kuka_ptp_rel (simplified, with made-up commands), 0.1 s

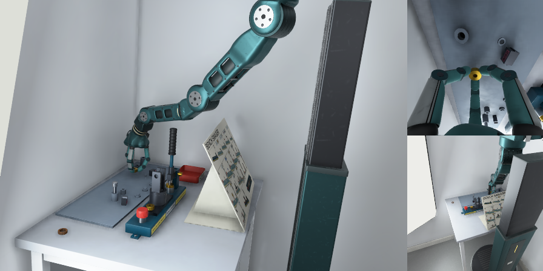R joints 23 34 40 -4 -36 -168, 575 -199 39, 2 7 -100, -86 52 2, 20, tips 0 -18 152, 16 9 152, -15 9 152. Torso joints 801. Base. Camera -7 1112 563, 22 -94 -25, -97 -25 8

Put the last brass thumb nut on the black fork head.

PTP_REL {A1 0.01, A2 -0.23, A3 0.73, A4 0.05, A5 -0.50, A6 -0.06}
GRIP(4.8)
